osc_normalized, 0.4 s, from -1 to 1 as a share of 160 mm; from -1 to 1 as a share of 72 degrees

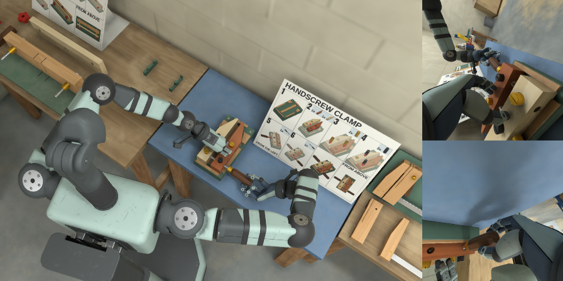R 312 -345 908, 32 95 0, -63 21 -75, 27, tips 14 19 105, 20 59 105, 5 59 105, -8 34 51. L 397 -221 940, 31 -16 -94, 35 94 -4, 48, tips 12 -9 104, 20 -70 105, 6 -70 105, -8 -34 55. Base. Camera -132 -337 2215, 39 11 -91, 27 -96 0

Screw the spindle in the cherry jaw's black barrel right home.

[0.003, 0.000, 0.000, -0.215, -0.608, 0.002, 0.09, -0.003, -0.040, 0.004, 0.000, 0.031, 0.000, 0.000, 0.028, 0.000, 0.000, 0.000, 0.022, 0.000, 0.000, 0.000, 0.000, 0.000, 0.000, -0.16, 0.000, 0.000, 0.000, 0.000, 0.000, 0.000, 0.000, 0.000, 0.000, 0.000, 0.000, 0.000, 0.000, 0.000, 0.000]
